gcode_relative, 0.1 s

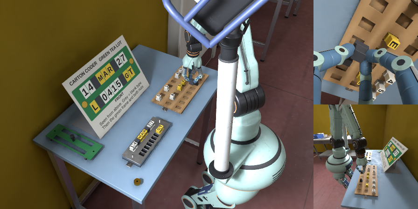R 324 -149 84, 0 0 -100, 98 21 0, 11, tips 0 -26 148, 6 3 146, -6 3 146. Base. Camera -329 809 1049, 48 -52 -71, -74 -68 0

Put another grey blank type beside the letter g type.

G91 G1 X-4.3 Y20.6 Z1.7 A0.0 B0.0 C0.0 S0.0
